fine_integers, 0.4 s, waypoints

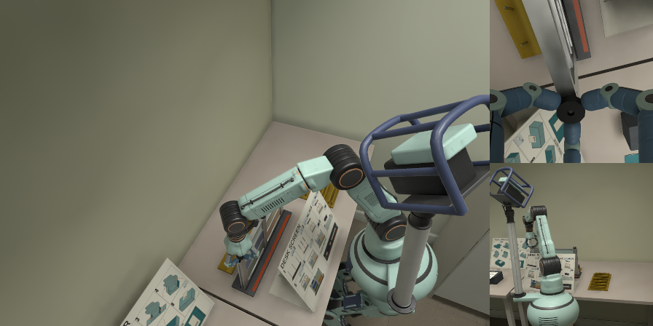R 444 244 249, 0 0 -100, -56 83 0, 24, tips 0 -20 131, 17 9 131, -17 11 132. Base. Camera 213 721 1266, 24 -65 -72, -96 -27 -8
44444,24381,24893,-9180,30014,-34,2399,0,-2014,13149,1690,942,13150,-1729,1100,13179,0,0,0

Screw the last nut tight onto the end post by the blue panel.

44508,24366,24932,4216,31171,32,818,0,-1709,13047,1219,694,12886,-1161,649,12769,3,-1,1
